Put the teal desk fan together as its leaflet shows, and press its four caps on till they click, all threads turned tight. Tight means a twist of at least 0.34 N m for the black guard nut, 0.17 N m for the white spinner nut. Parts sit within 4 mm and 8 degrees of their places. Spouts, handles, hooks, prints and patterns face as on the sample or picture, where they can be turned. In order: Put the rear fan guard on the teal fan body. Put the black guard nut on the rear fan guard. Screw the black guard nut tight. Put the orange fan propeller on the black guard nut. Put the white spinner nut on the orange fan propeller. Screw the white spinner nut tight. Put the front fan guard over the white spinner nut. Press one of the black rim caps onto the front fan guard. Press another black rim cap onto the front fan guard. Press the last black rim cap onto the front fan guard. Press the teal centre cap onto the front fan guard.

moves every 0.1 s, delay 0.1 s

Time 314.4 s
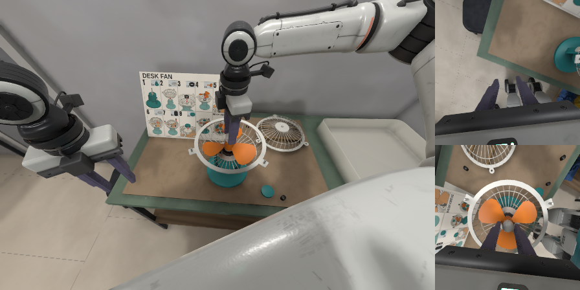C551 R509588329500600500527500404039e582512316 L434590288500600500591500542048e378511239 E479551

R499499500500448500500
R500500499499443500500e501505501
R500501500499442500500
R500500500500442500500
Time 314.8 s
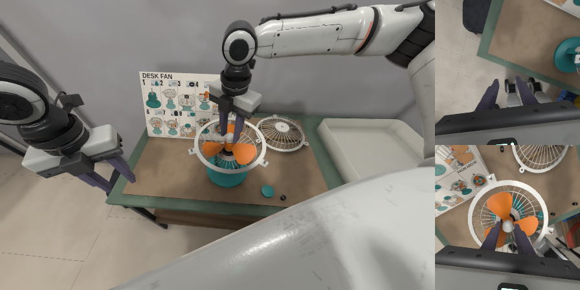C551 R509588329500600500584500446039e582513317 L434590288500600500591500542048e378511239 E479551

R500500500500442500500e500504501
R500500500500442500500
R500500500500442500500e501501500
R500500500500442500500
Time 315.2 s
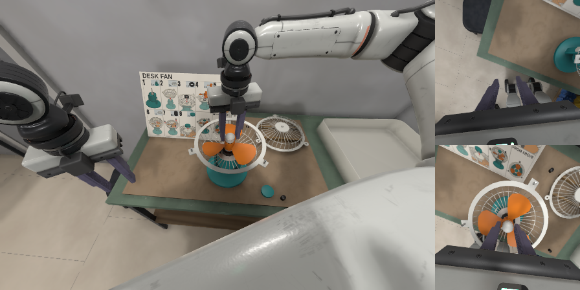C551 R509588329500600500596500530039e583516317 L434590288500600500591500542048e378511239 E479551

R500500500500442500500
R501500500500442500500
R500500500501442500500e501502500
R500500500501442500500
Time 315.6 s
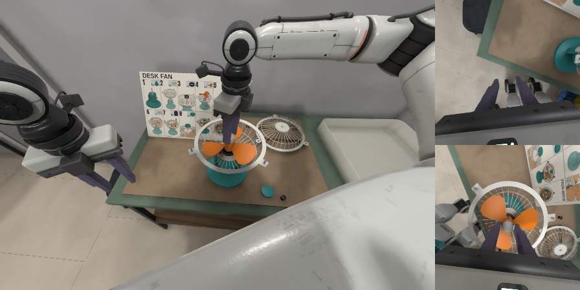C551 R509588329500600500539500592039e583518317 L434590288500600500591500542048e378511239 E479551

R500500500500442500500
R500501500500442499500e499503501
R500500500500442500500
R500500500500442500500
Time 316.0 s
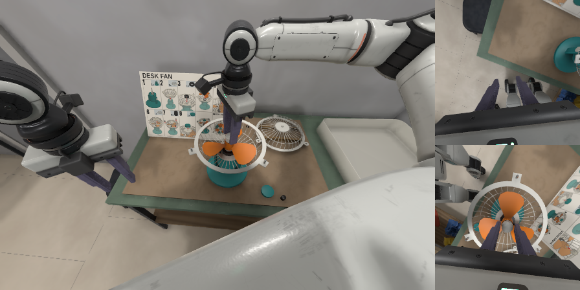C551 R509588329500600500454500589039e583519318 L434590288500600500591500542048e378511238 E479551

R500500500500443500500e499504501
R500500500500442500500
R500500500500442500500e500501500
R500500500500442500500
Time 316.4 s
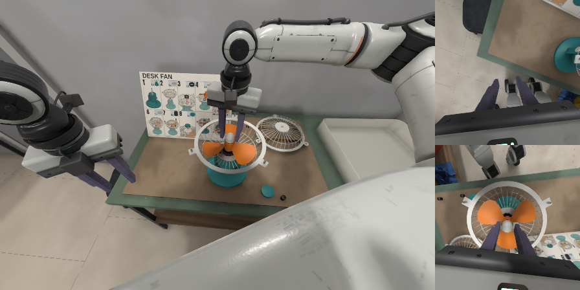C551 R509588329500600500402500522039e583521318 L434590288500600500591500542048e378511239 E479551

R500499501500444500500
R500500500500454500500
R500501500500467500461e500500500
R500501500500482500500
